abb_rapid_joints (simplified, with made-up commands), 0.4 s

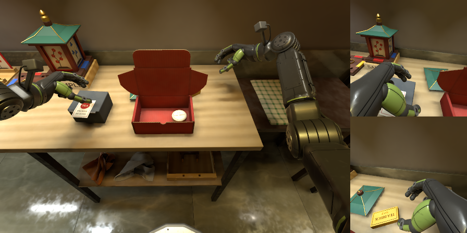R joints 60 19 -14 50 64 -71 10, 685 -179 152, -4 71 -71, 100 7 1, 52, tips 15 13 124, 24 80 125, 6 80 125, -10 40 66, -21 39 60. L joints 25 72 -24 119 50 -47 82, 511 292 167, 36 -56 -74, -90 -43 -11, 64, tips 15 -8 124, 23 -86 126, 6 -86 125, -10 -40 66, -22 -39 60. Torso joints 394. Base. Head 0 50. Camera 90 1 539, 65 0 -76, 0 -100 0
T_ROB_R: MoveAbsJ [60.4,18.7,-13.5,50.1,63.6,-70.7,9.5], v10, fine, tool0;
T_ROB_R: g_MoveTo 51.6;
T_ROB_R: Set_thumb [14.9,13.4,124.4];
T_ROB_R: Set_index [23.9,80.0,125.1];
T_ROB_R: Set_middle [6.0,79.8,125.3];
T_ROB_R: Set_ring [-10.1,40.0,66.1];
T_ROB_R: Set_little [-21.5,39.2,59.6];
T_ROB_L: MoveAbsJ [25.3,72.0,-24.3,119.0,50.3,-46.8,82.3], v10, fine, tool0;
T_ROB_L: g_MoveTo 63.7;
T_ROB_L: Set_thumb [14.5,-7.5,124.4];
T_ROB_L: Set_index [23.2,-86.0,125.5];
T_ROB_L: Set_middle [6.1,-86.4,125.4];
T_ROB_L: Set_ring [-10.0,-40.1,66.2];
T_ROB_L: Set_little [-21.5,-38.6,59.9];
Set_torso [394.1];
Set_base [0.0,0.0,0.0];
Set_head [0.0,50.0];

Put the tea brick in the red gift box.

T_ROB_R: MoveAbsJ [59.7,19.1,-13.5,52.0,63.6,-71.1,10.4], v300, fine, tool0;
T_ROB_R: g_MoveTo 51.4;
T_ROB_R: Set_thumb [14.6,13.5,124.6];
T_ROB_R: Set_index [24.0,79.8,125.2];
T_ROB_R: Set_middle [6.0,80.0,125.3];
T_ROB_R: Set_little [-21.4,39.3,59.6];
T_ROB_L: MoveAbsJ [24.6,73.0,-23.8,119.8,50.2,-46.3,83.1], v300, fine, tool0;
T_ROB_L: g_MoveTo 63.4;
T_ROB_L: Set_thumb [14.6,-8.2,124.4];
T_ROB_L: Set_index [23.2,-86.1,125.6];
T_ROB_L: Set_ring [-10.1,-40.2,65.5];
T_ROB_L: Set_little [-21.2,-38.6,60.0];
Set_base [74.6,-1.4,0.9];
